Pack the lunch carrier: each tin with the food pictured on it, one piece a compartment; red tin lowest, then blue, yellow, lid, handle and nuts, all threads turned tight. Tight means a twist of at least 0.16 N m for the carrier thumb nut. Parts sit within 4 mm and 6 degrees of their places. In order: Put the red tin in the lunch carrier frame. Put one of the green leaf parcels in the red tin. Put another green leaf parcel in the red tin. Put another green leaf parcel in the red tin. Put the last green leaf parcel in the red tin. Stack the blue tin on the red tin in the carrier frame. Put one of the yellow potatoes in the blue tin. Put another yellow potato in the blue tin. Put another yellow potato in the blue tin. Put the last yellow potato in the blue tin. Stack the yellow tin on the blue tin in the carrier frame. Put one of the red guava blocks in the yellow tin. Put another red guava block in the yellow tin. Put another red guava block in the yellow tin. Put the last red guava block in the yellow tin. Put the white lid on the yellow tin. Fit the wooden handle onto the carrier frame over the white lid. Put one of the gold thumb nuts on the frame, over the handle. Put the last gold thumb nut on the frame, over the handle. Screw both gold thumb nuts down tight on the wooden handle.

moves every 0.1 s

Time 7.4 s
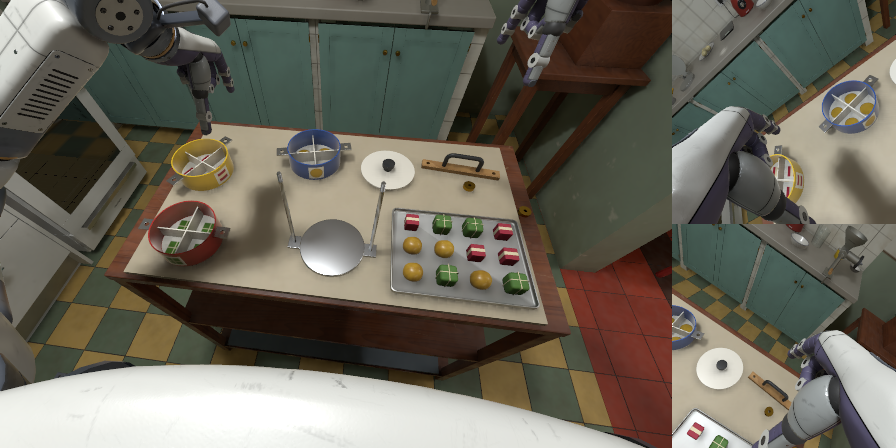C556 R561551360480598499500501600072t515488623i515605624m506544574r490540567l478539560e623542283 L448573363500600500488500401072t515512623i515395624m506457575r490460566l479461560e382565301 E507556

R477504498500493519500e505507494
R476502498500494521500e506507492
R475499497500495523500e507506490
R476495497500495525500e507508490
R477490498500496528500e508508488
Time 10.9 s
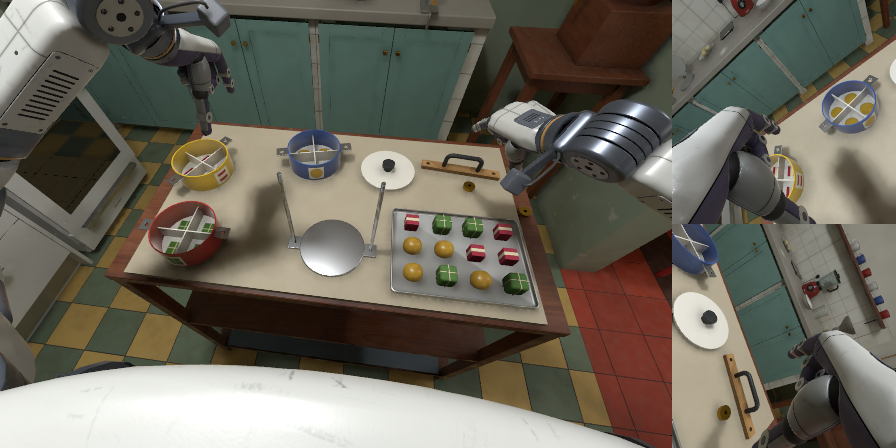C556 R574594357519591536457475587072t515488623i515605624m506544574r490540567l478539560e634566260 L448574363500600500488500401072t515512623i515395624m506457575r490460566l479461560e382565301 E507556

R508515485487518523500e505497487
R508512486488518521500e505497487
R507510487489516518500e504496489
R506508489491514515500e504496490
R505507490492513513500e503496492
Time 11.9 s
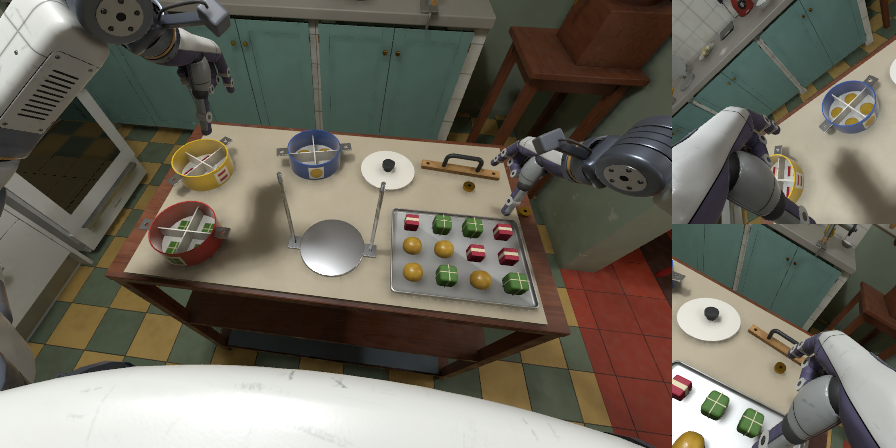C556 R578603345478597507511495599072t515488623i515605624m506544574r490540567l478539560e637563251 L448573363500600500488500401072t515512623i515395624m506457575r490460566l479461560e382565301 E507556

R501500499499502501500
hold
hold
hold
hold
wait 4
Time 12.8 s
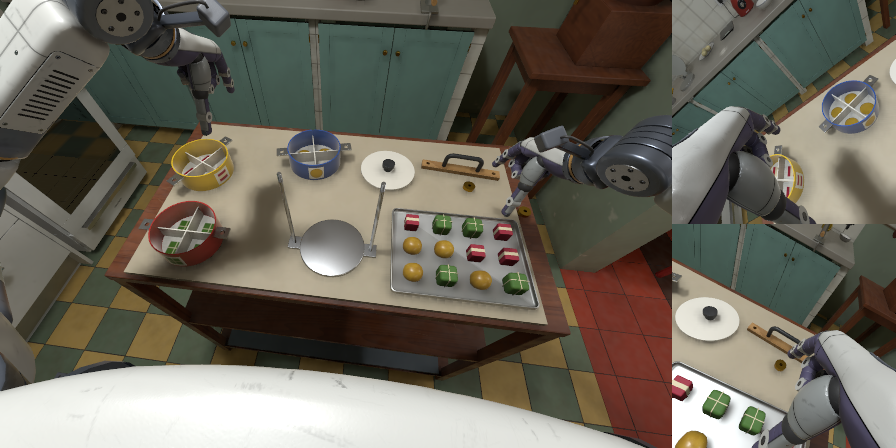C556 R578603345477597507513496599072t515488623i515605624m506544574r490540567l478539560e637563251 L448574363500600500488500401072t515512623i515395624m506457575r490460566l479461560e382565301 E507556

R500506500t500505502i500495502 L495507496500502500500t500497501i500503501
R500511500i500492502 L488514491500505500500t500496501
R500514499t500504501 L480524485500509500500t500496501i500508502m500500499
R499513499t500506501i500495501 L474531481500511500500i500503501
R500514499t500521502i500482502m500500498r500501498l501500498 L470537478500512500500i500501500
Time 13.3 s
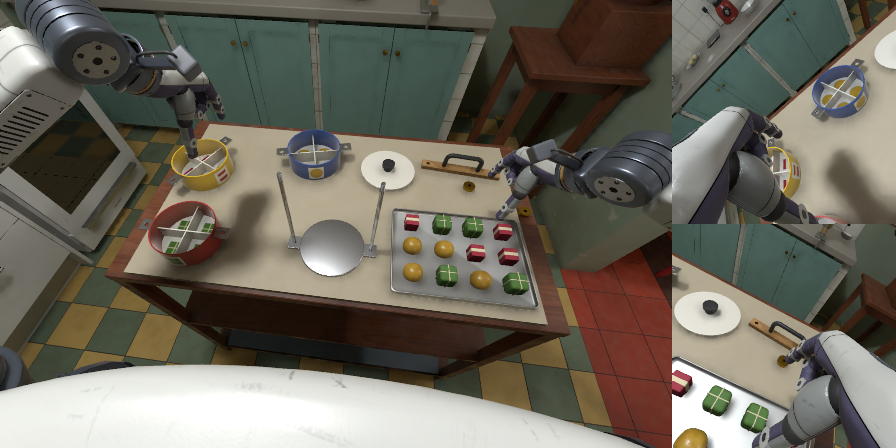C556 R578609345477597507512496599060t515495625i515596626m506544574r490540567l478539560e637564250 L439584357499600500476500403064t515508624i515400625m506457574r490460566l479461560e373566289 E507556

R500514500t500504500i500496500m501500500r500501499l501500500 L470537477500513500500t500499500
R500514500t500500499i500500499m500500501 L471537477500513499500
R500514500t500496498i500505498m500500501r500500501 L471537477500513499500t500499500i500500501m500500501
R500514500t500501499i500500499 L470537477500513500500
R500514500t500504500i500497500 L470536478500513500500t500499500i500501500
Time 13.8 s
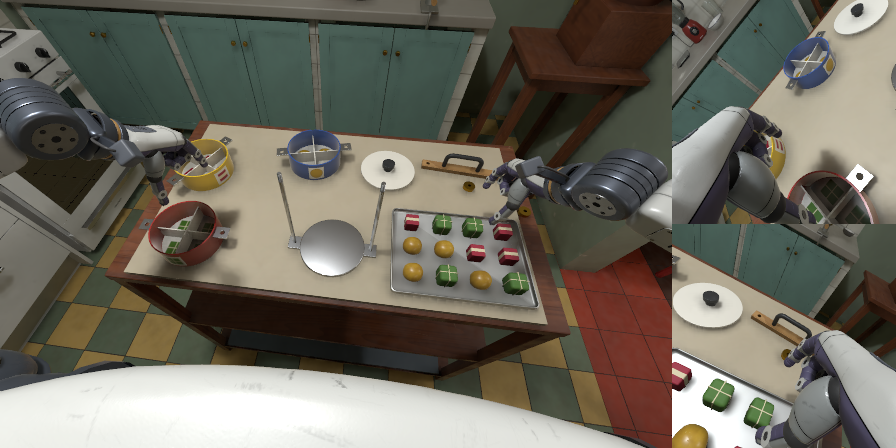C556 R578616345477597507512496599051t515502624i515591625m506544574r490540566l479539560e637567250 L424603345499600500454500411063t515507624i515400625m506457575r490460566l479461560e360551262 E507556

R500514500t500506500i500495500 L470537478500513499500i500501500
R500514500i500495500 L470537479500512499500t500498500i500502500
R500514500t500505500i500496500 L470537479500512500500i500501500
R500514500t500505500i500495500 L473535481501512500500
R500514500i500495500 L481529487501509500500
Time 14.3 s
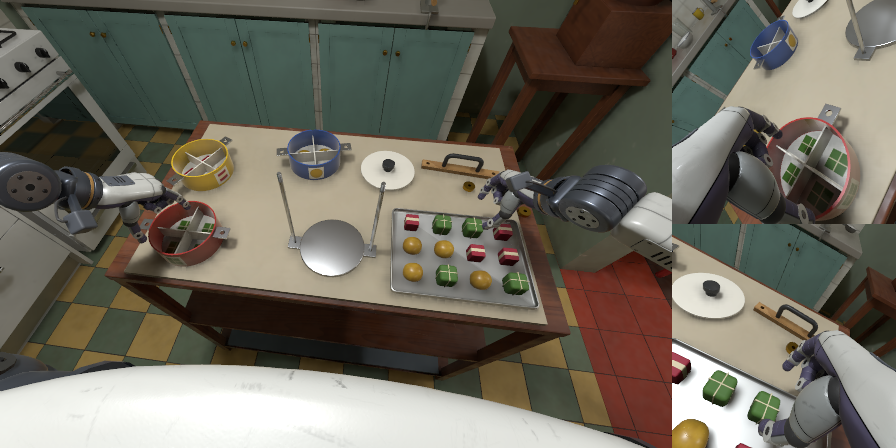C556 R578623345477597507512496599040t515509624i515584626m506544574r490540566l479539560e636569250 L410622334500600500436500423060t515504624i515402625m506457575r490460566l479461560e360536252 E507556

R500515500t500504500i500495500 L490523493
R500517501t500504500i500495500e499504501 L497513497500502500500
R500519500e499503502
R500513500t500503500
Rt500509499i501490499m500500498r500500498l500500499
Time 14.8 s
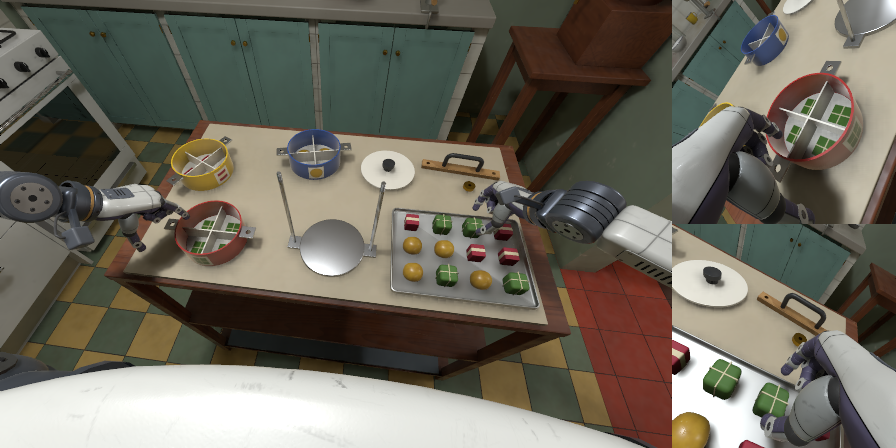C556 R578630345477597507512496599032t515514624i515578626m506544574r490540566l479539560e635571251 L408626333500600501434500425060t515504624i515402625m506457575r490460566l479461560e360537252 E507556

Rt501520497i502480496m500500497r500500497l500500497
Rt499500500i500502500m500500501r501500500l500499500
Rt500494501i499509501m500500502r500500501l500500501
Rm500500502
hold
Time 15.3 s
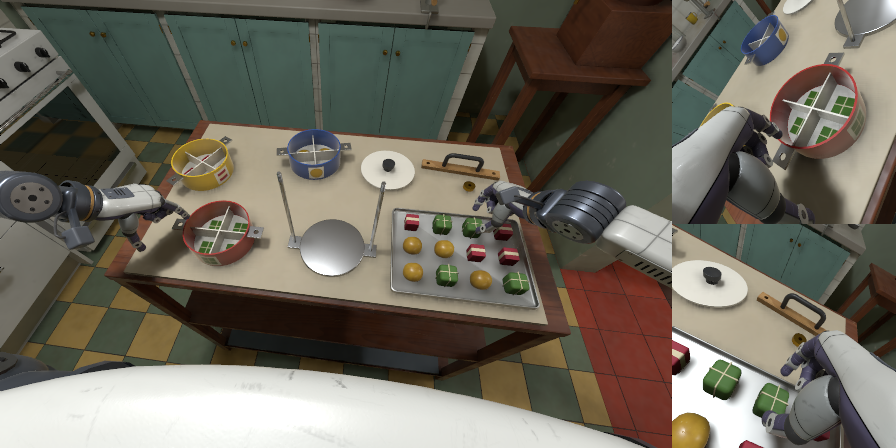C556 R578630345477597507512496599029t515517624i515577625m506544574r490540566l479539560e635571251 L408626333500600501434500425060t515504624i515402625m506457575r490460566l479461560e360537252 E507556

L506499500
L515498500
L529496500
L541494500499500500500
L542497500
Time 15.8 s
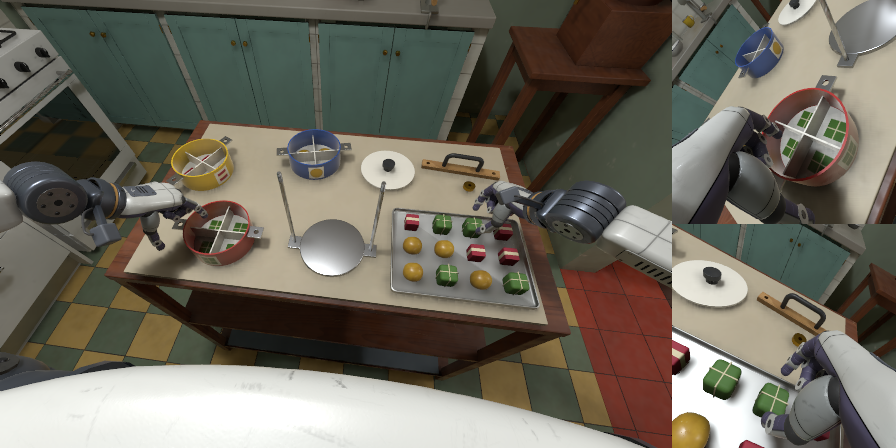C556 R578630345477597507513496599030t515516625i515578625m506544574r490540566l479539560e635571251 L419624333500600500434500425060t515504624i515402625m506457575r490460566l479461560e360541255 E507556

L530504500500499500500
L516507500
L506505500
hold
hold
hold
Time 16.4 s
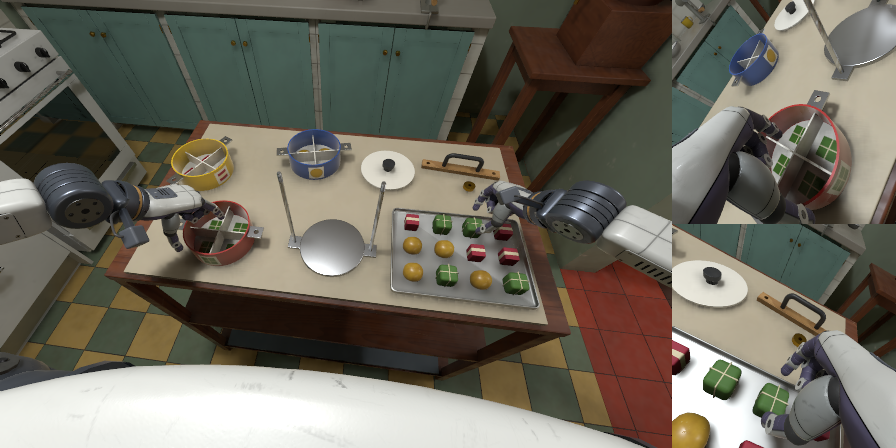C556 R578630345477597507512496599030t515516625i515578625m506544574r490540566l479539560e635571251 L427626333500600500435500424060t515504624i515402625m506457575r490460566l479461560e360548259 E507556

L500508500
L500515500
L500521499
L500522500500501500500
L500521500
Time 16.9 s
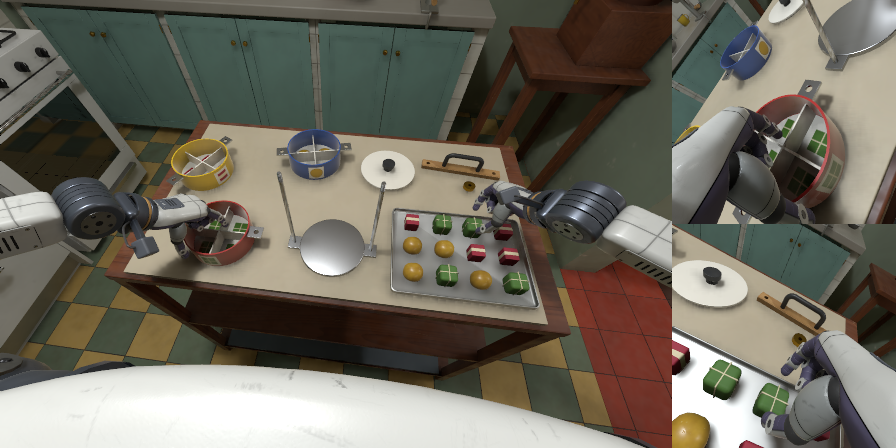C556 R578630345477597507512496599030t515516625i515578625m506544574r490540566l479539560e635571251 L427633333500600500435500424060t515504624i515402625m506457575r490460566l479461560e360551260 E507556

L500518500
L500510500
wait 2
Lt500494500i500506500
hold
Li500505500
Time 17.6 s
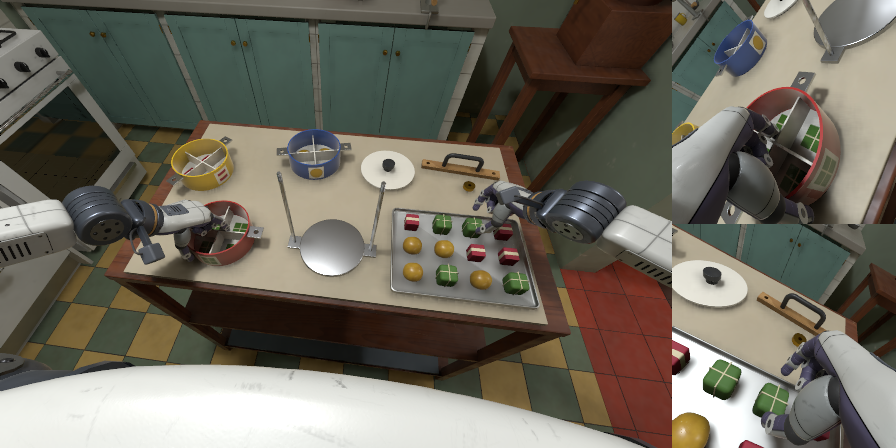C556 R578630345477597507512496599030t515516625i515578625m506544574r490540566l479539560e635571251 L427638333500600500434500425053t516500624i515407625m506457575r490460566l479461560e360554261 E507556

Lt500495500i500505500
Lt500495500i500506500
Lt500499500i500501500
Lt500493501i500506501m500500499r500500499
Lt500487501i501512501m500500497r500500497l500500498
Lt500482500i501517500l501500497
L500498500i501517500m500500497r500500497
L500495500m500500497r500500497l501499497
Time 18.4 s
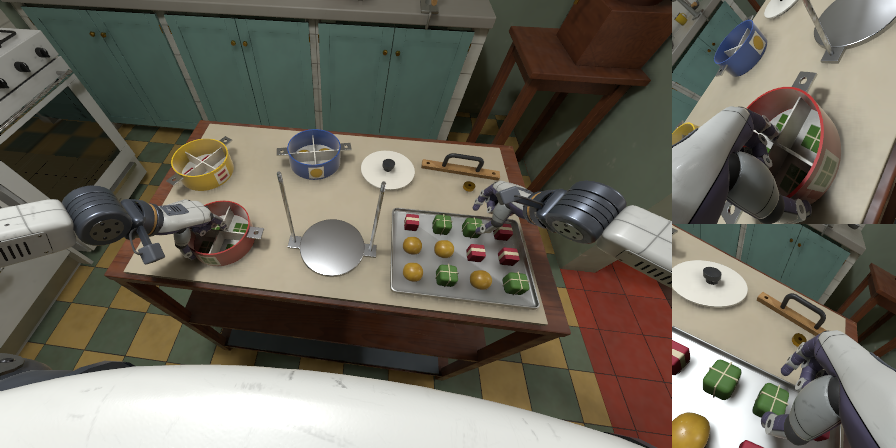C556 R578630345477597507512496599030t515516625i515578625m506544574r490540566l479539560e635571251 L427638333500600500434500425047t515496625i515410626m506457572r490460563l479461557e360554261 E507556

L500488500m500500497r500500497
L500482500m500500497r500500497l500500498
L500480500m500500497r500500497l500500498
L501482500
L500489500t501484500m500500497r500499498l500499498
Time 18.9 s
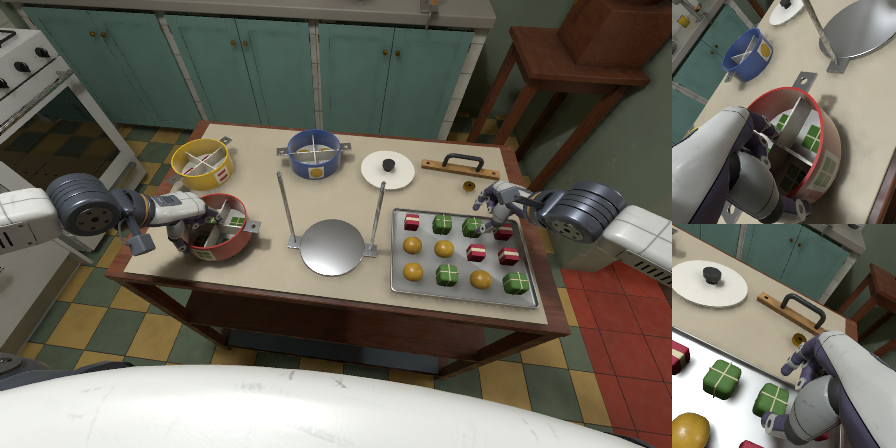C556 R578630345477597507512496599030t515516625i515578625m506544574r490540566l479539560e635571251 L427630333500600500434500425047t515496625i515410626m506457567r490460559l479460553e360550260 E507556

hold
Lm500500497r500499498l500499498
hold
hold
L501488500t502484500m500499499r499498499l500499499
L501475500
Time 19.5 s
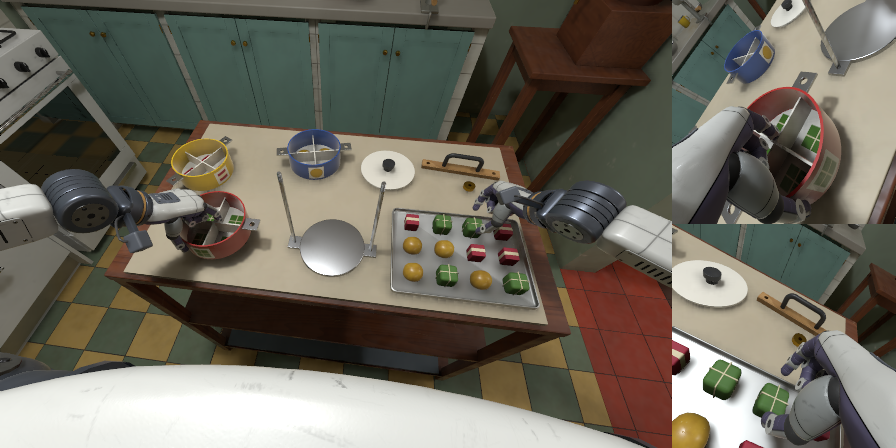C556 R578630345477597507512496599030t515516625i515578625m506544574r490540566l479539560e635571251 L427628333500600500434500425047t515496625i515410626m506456563r490459556l478459551e360549259 E507556

L500458500
L500448499
L500441499
L500441500e500486487
L500440500
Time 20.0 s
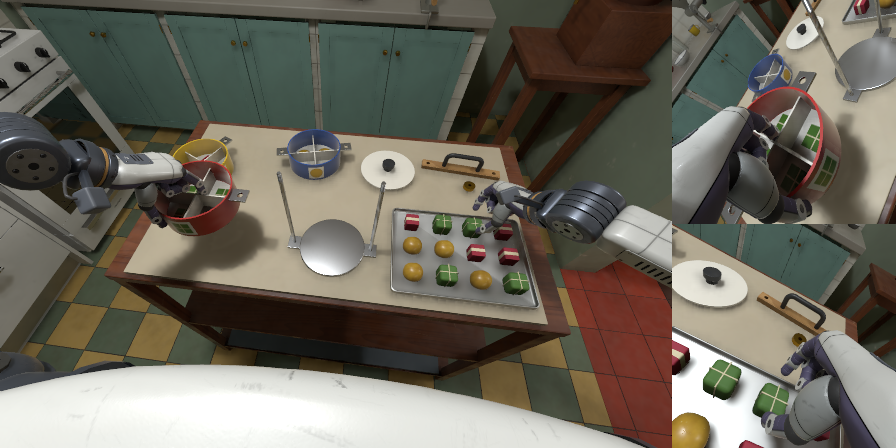C556 R578630345477597507512496599030t515516625i515578625m506544574r490540566l479539560e635571251 L427603333500600500434500425048t516496625i515410626m506456563r490458556l478458551e359538253 E507556

L500440500
L501441500500499500500
L504442500
L518449499
L532459498e506548554
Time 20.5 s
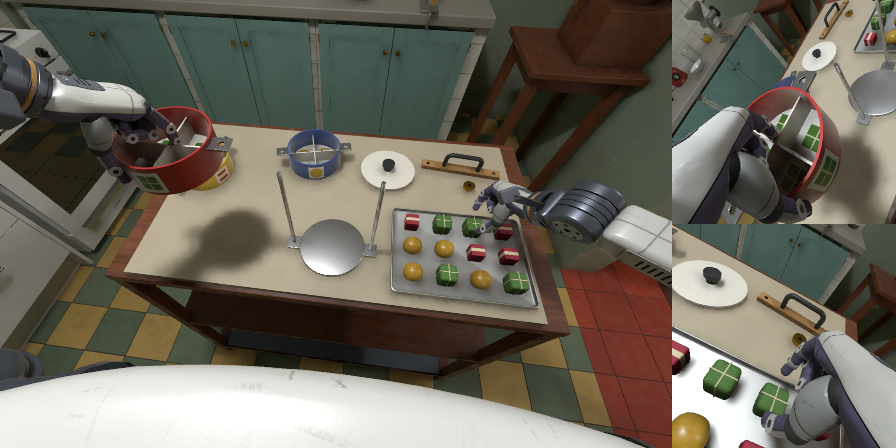C556 R578630345477597507512496599030t515516625i515578625m506544574r490540566l479539560e635571251 L428576333500600500435500424048t516496625i515410626m506456563r490458556l478458551e359542256 E507556

L546476497
L555490497
L560498495
L561499494
L561499493
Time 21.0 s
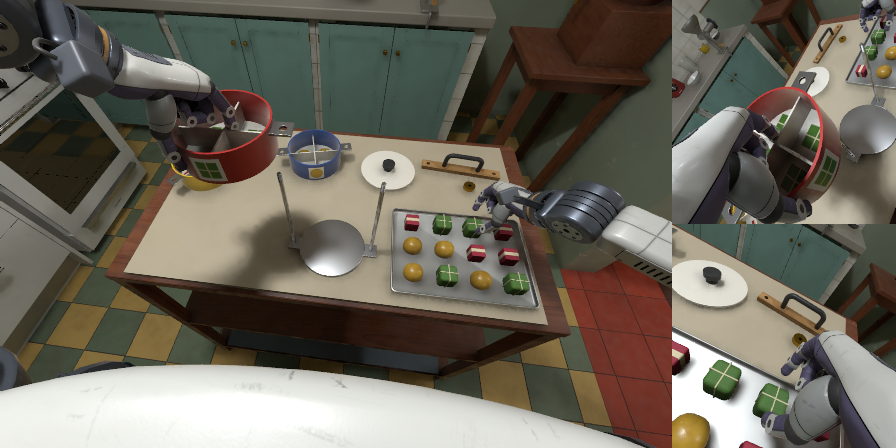C556 R578630345477597507513496599030t515516625i515578625m506544574r490540566l479539560e635571251 L456567331500600500435500424048t516496625i515410626m506456563r490458556l478458551e374563291 E507556

L560500494
L559501495
L558505495
L550517495
L538530496
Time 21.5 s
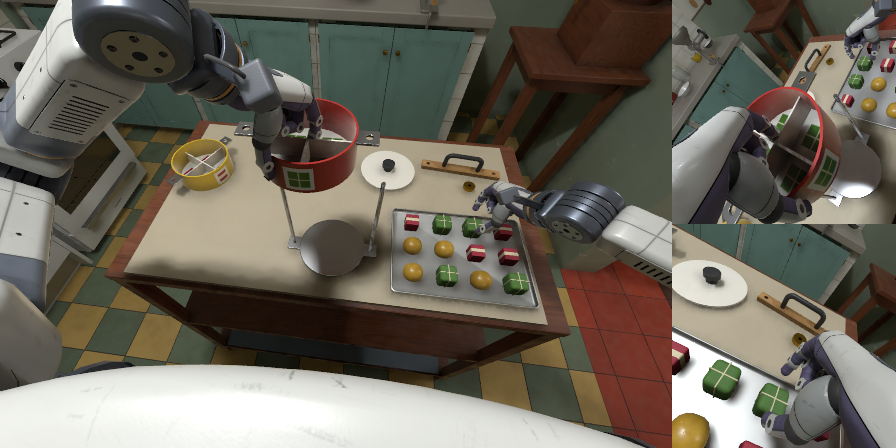C556 R578630345477597507513496599030t515516625i515578625m506544574r490540566l479539560e635571251 L485570328499600500435500424048t516496625i515410626m506456563r490458556l478458551e399566315 E507556

L521536497t500484500m500499500r500499500
L508535498
L500531499
L499527500
L500516500
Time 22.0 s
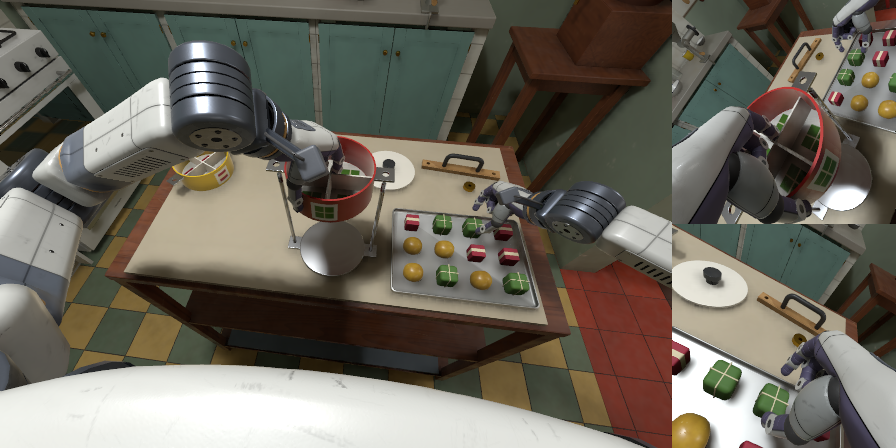C556 R578630345477597507512496599030t515516625i515578625m506544574r490540566l479539560e635571251 L491587328500600500435500424048t516496625i515410626m506455563r490457556l478458551e401576313 E507556

hold
hold
hold
hold
L499503501501500500500
L500508501
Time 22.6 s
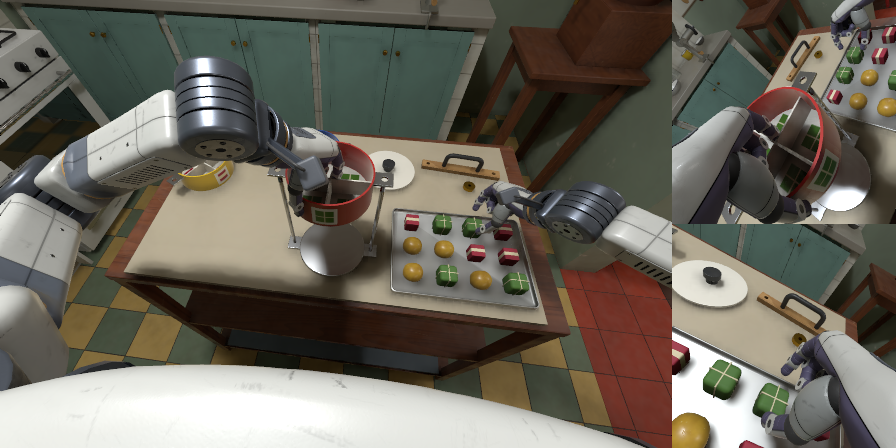C556 R578630345477597507512496599030t515516625i515578625m506544574r490540566l479539560e635571251 L491589328500600500435500424048t516496625i515410626m506455563r490457556l478458551e400577312 E507556

L500510501501500500500
L500509500
L500506500
hold
hold
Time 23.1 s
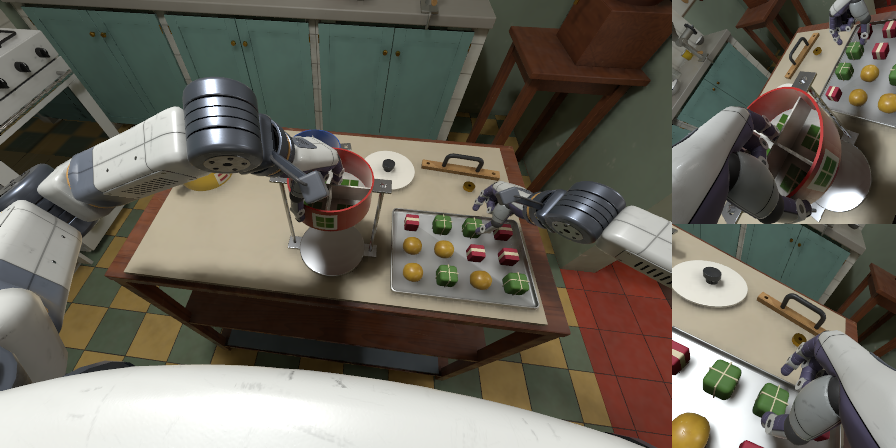C556 R578630345477597507512496599030t515516625i515578625m506544574r490540566l479539560e635571251 L491593328500600501435501424048t515496625i515410626m506455563r490457556l478458551e399579311 E507556

hold
L500510500
L500522500
L500535500
L500542500
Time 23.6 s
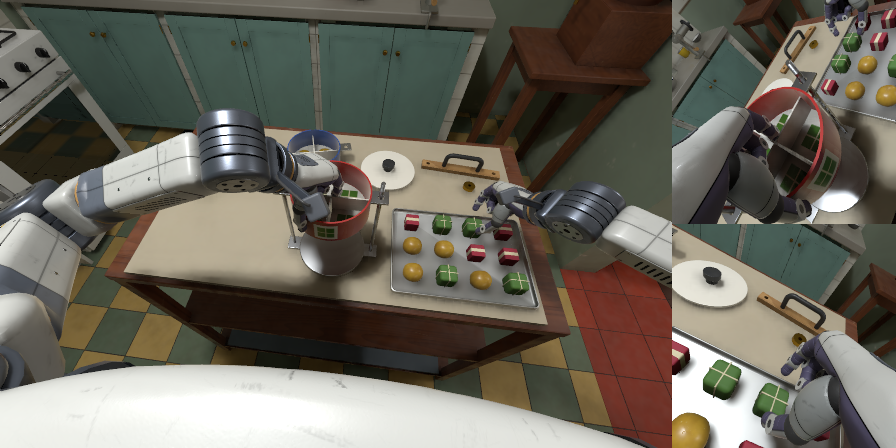C556 R578630345477597507512496599030t515516625i515578625m506544574r490540566l479539560e635571251 L491603328500600501435500424048t515496625i515410626m506455563r490457556l478458551e397583308 E507556

L500546499
L500547499
L500547500e492516482
L500545500e494514483
L500539500e496512486
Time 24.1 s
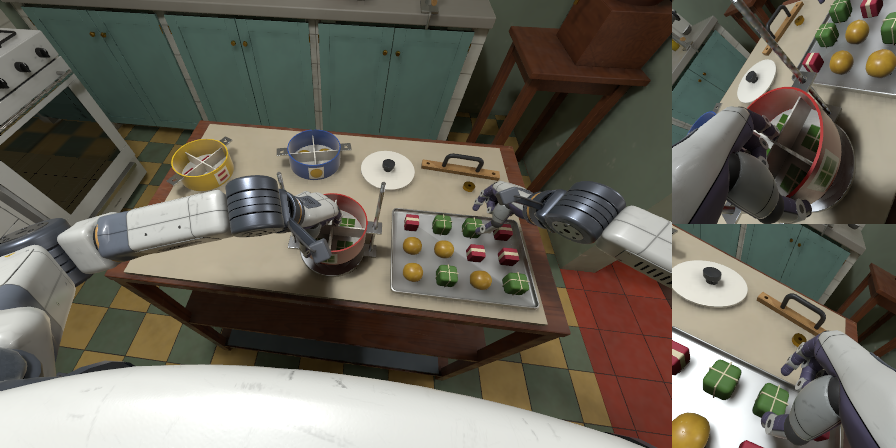C556 R578630345477597507512496599030t515516625i515578625m506544574r490540566l479539560e635571251 L491625328499600501435500424048t515496625i515410626m506455563r490457556l478458551e394592299 E507556

L500532499
L500522500
L500515500t500488500i500512500
L500507500t500496500i500504500
Lt500501500i500499500
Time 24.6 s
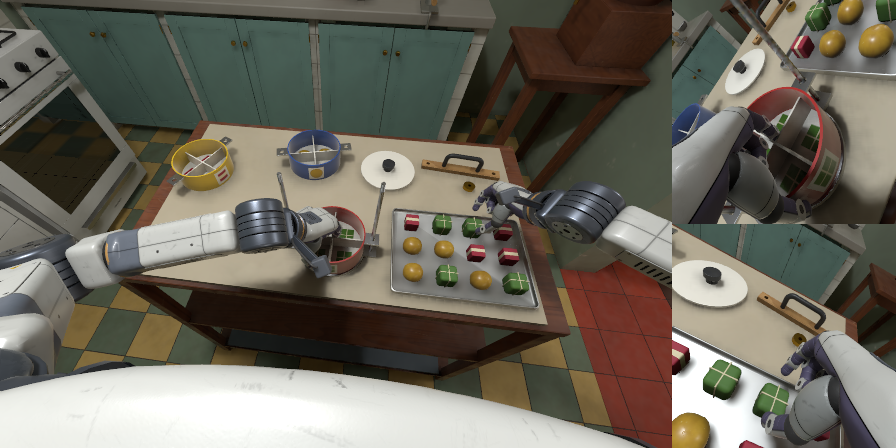C556 R578630345477597507512496599030t515516625i515578625m506544574r490540566l479539560e635571251 L491636328499600501435501424050t515497625i515409625m506455563r490457556l478458551e393596294 E507556

L500499500t500503500i500497500
Lt500505500i500495500
Lt500506500i500494500m500501505r500502503l500502504
Li500496500m500502507r500503504l500501503
Lm500502507r500502507l501502506
Lm500500506l501501503
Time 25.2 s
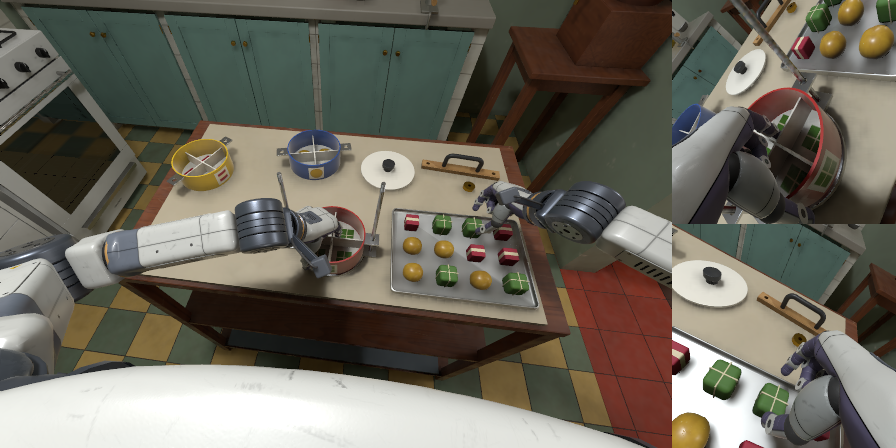C556 R578630345477597507512496599030t515516625i515578625m506544574r490540566l479539560e635571251 L491636328500600501435501424059t515504625i515402625m506457569r490460560l478460554e393596295 E507556

Lm500500504r500501503l500500502
Lm500500503r500500502l500500502
Lm500500502r500500502
Lr500500502
Lr500500502l501500502
R501503500 L500494500
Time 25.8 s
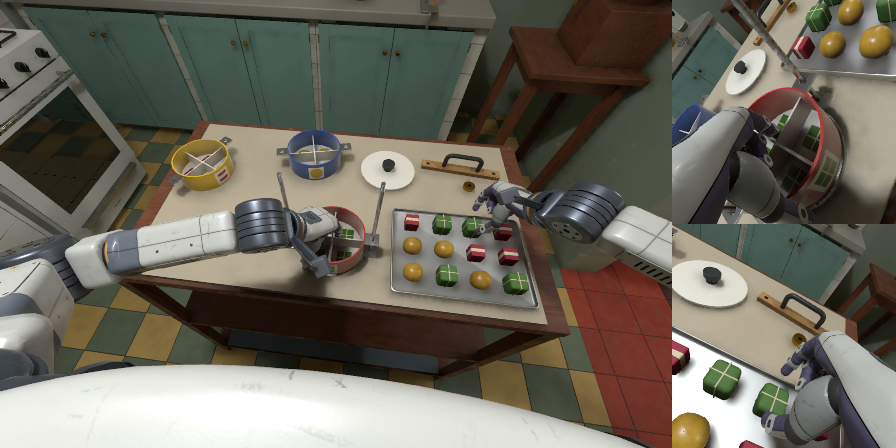C556 R578630345477597507512496599030t515516625i515578625m506544574r490540566l479539560e635571251 L491636328500600501435501424059t515504625i515402625m506457574r490460565l478461558e393596295 E507556

R501509500 L500485500
R501515499 L500470500500499500500
R501516499 L500457500
R500512500t500507500i500495500 L500448500500498500500
L500445501500497500500e508478523
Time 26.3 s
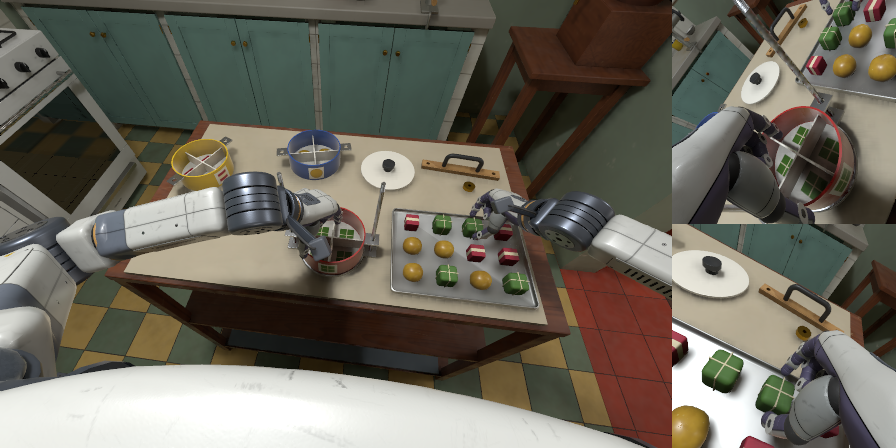C556 R578636345477597507512496599028t515517625i515577625m506544574r490540566l479539560e635573251 L491619328500600502436501423059t515504625i515402625m506456574r490460566l479461559e394591300 E507556

Ri500495500 L499448507499496500500
Rt500505500i500495500 L497452518499496500500
Ri500495500 L495463531499496500500
R500500500t500501500i500498500 L493478544500496500500
Rt500505499i501495499m500500498r500500499l500500499 L492494552500496500500
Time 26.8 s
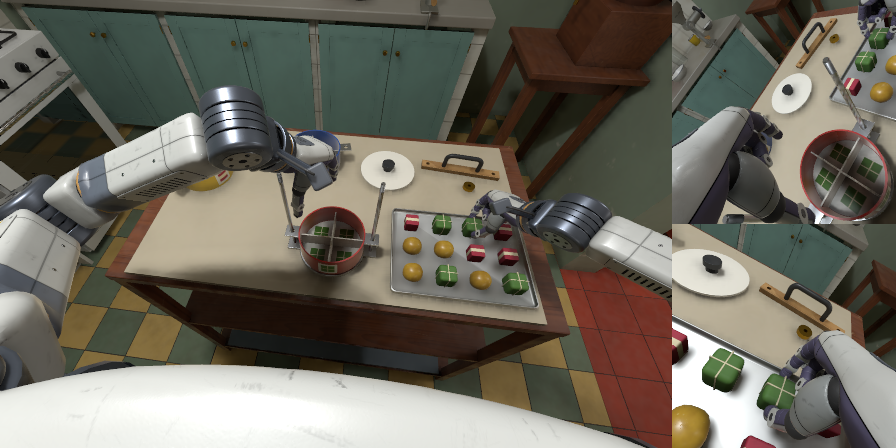C556 R578637345477597507512496599020t515523625i515572626m506543574r490540566l479539560e634573251 L489599340500600501442501419059t515504625i515402625m506456574r490460566l479461559e398581309 E507556

Rt500509498i501492498m500500497r500500497l501500497 L491504555500496500500
Rm500500497 L492511554500497500500t500501500
Rt500510498i500491498m500500497r500500497 L492517553500497500500
Rm500500497r500500497l501500497 L492523550501496500500
Rt501509498m500500497 L492527548501496500500
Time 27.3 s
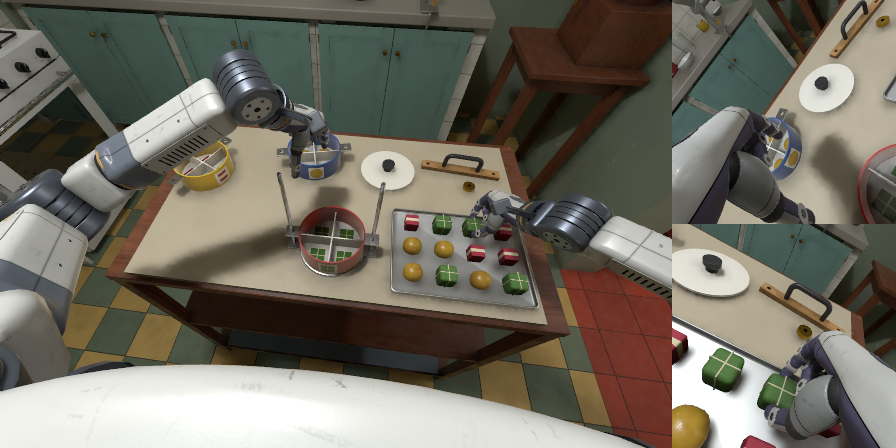C556 R578637345477597507513496599019t515524624i515571625m506544570r490540562l479539556e634573251 L485605366500600499447499415060t515505625i515402625m506456574r490460566l479461559e400581311 E507556

R500498500m500500497r500500497 L492529548501496500500
R500496500m500500497r500500497l500500498 L492530548501496500500
R500490500 L493530547501497500500i500499500e515504507
R500483500m500500497r500501498l500501498 L493530546501497500500e518502509
R501479500 L494527538501497500500
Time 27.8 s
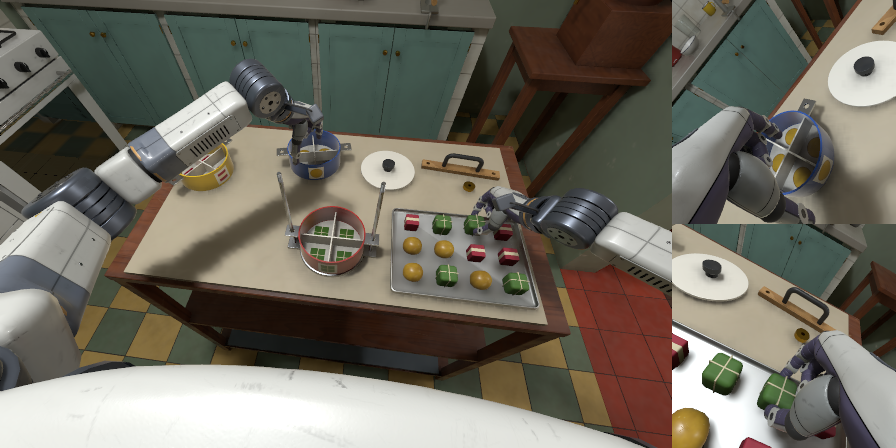C556 R578633345477597507513496599019t515524624i514571625m506544566r490540558l479540553e635572251 L481619390500600499452499412061t515505625i515401625m506456574r490460566l479461559e408583314 E507556

R500478500 L496524524
R500484500500500501500m500501498r499501499l500501499 L498518511501499500500
R499492500 L499509503
hold
Rt500509498r500501499l500501499
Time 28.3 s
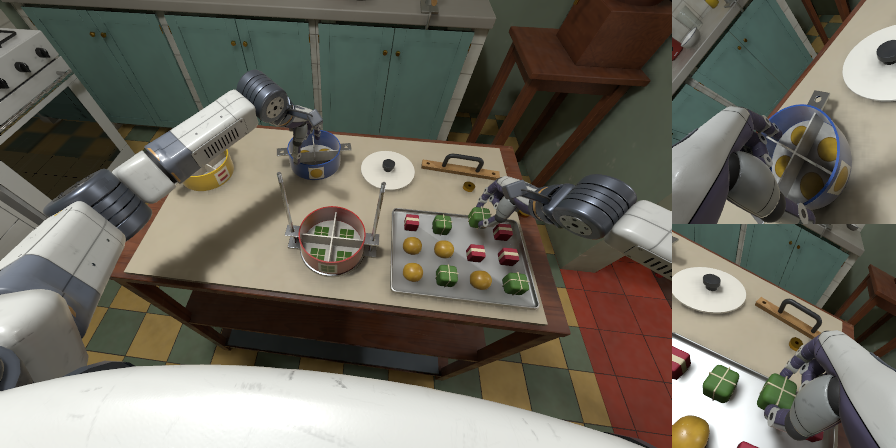C556 R578626345476597507513496599019t515524624i514571625m506545563r490541557l479541552e636570250 L479626397500600500454500411061t515505625i515401625m506456574r490460566l479461559e412585315 E507556

L500501500
R499498500
R494490500
R487480499
R475470499
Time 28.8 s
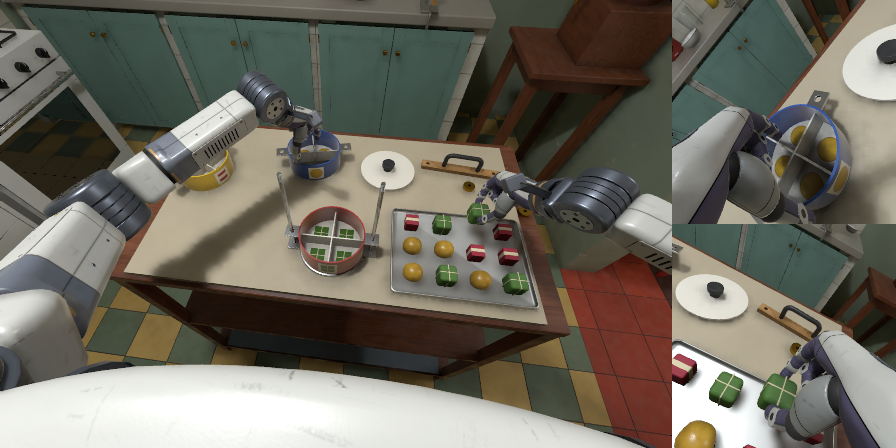C556 R575621344476597507513496599019t515524624i514571625m506545563r490542556l478542551e636569251 L479626397500600500454500411061t515505625i515401625m506456574r490460566l479461559e412585315 E507556

R463463499
R456459499
R455458499
R456458499
R457459499e481495543
